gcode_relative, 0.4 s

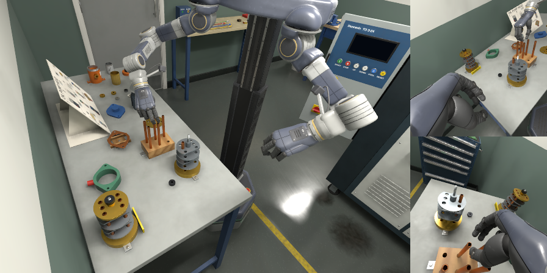R 431 -174 1022, -18 15 -97, 65 76 0, 19, tips 15 30 124, 24 64 125, 6 64 125, -10 40 66, -22 39 60. L 422 326 1149, -22 -26 -94, -76 65 -1, 16, tips 15 -32 124, 24 -62 126, 7 -63 125, -10 -40 66, -21 -39 59. Base. Camera 958 414 1613, -64 -40 -66, -59 81 8

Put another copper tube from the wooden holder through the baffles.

T1 G91 G1 X-0.2 Y-0.5 Z-2.5 A0.1 B0.1 C0.2 S19.0
T2 G91 G1 X0.3 Y2.1 Z1.5 A-0.2 B0.0 C0.2 S16.2
